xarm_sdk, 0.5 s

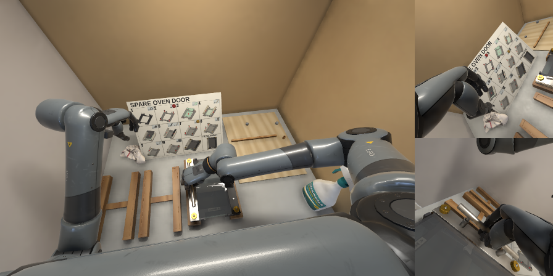R 340 24 56, -1 17 -99, -9 98 17, 0, tips 16 46 120, 24 53 124, 6 53 123, -13 51 120. L 501 219 248, 0 0 -100, -90 43 0, 25, tips 17 -26 123, 25 -68 124, 6 -68 124, -13 -41 67. Base. Camera 121 -10 708, 57 -8 -82, -14 -99 0
right.set_servo_cartesian([339.8, 23.7, 56.1, 170.3, 0.1, -174.9])
right.set_gripper_position(0)
right.move_thumb(16.2, 46.0, 120.1)
right.move_index(24.1, 53.5, 123.9)
right.move_middle(5.6, 52.9, 123.0)
right.move_ring(-12.9, 50.6, 119.7)
left.set_servo_cartesian([501.1, 219.1, 248.1, -179.9, 0.0, -115.5])
left.set_gripper_position(225)
left.move_thumb(16.9, -25.8, 123.1)
left.move_index(25.4, -67.7, 124.2)
left.move_middle(5.6, -67.9, 124.3)
left.move_ring(-13.1, -40.5, 66.9)
base.move(0.0, 0.0, 0.0)

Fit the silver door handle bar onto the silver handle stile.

right.set_servo_cartesian([340.2, 23.6, 52.9, 170.4, 0.1, -174.9])
right.move_thumb(20.3, 63.8, 111.2)
right.move_index(23.1, 38.6, 118.0)
right.move_middle(5.6, 47.7, 120.5)
right.move_ring(-13.0, 50.0, 119.5)
left.set_servo_cartesian([501.3, 219.0, 247.7, -179.9, 0.0, -115.5])
left.set_gripper_position(229)
left.move_thumb(16.1, -25.9, 123.1)
left.move_index(25.6, -68.2, 124.3)
left.move_middle(5.6, -68.6, 124.8)
left.move_ring(-13.2, -40.5, 67.0)
base.move(-0.1, 0.0, 0.0)
